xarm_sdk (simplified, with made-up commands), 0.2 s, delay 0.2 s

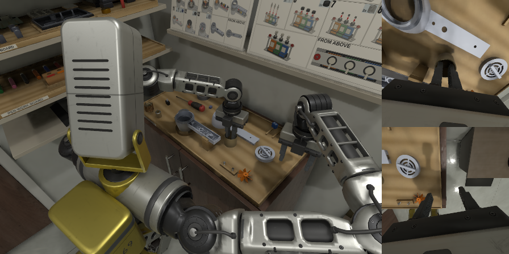R 399 -321 130, 0 0 -100, -1 -100 0, 63. L 467 -73 64, 0 0 -100, 0 -100 0, 14. Base. Camera -106 -347 683, 57 47 -67, 57 -82 -9
right.set_servo_cartesian([399.3, -321.1, 129.9, -179.9, 0.1, -0.3])
right.set_gripper_position(489)
left.set_servo_cartesian([467.5, -73.1, 64.3, 179.9, 0.0, 0.2])
left.set_gripper_position(109)
base.move(0.0, 0.0, 0.0)

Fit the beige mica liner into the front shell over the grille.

left.set_servo_cartesian([467.4, -73.1, 55.2, 180.0, 0.0, -0.2])
left.set_gripper_position(217)
base.move(-0.1, 0.0, 0.0)
